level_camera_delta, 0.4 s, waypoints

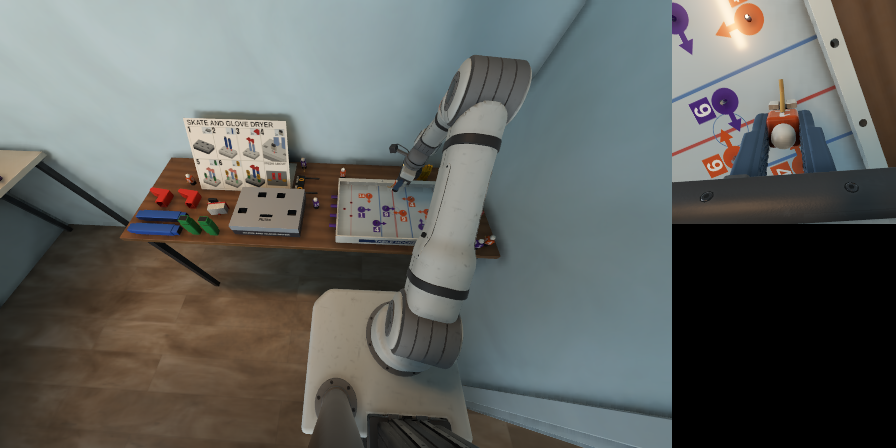R 250 686 622, -20 98 8, 36 0 93, 23. Base. Head 3 58. Camera 1584, 0 85 53, 100 0 0

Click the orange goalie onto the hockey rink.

R607508435500465501477 B500500500
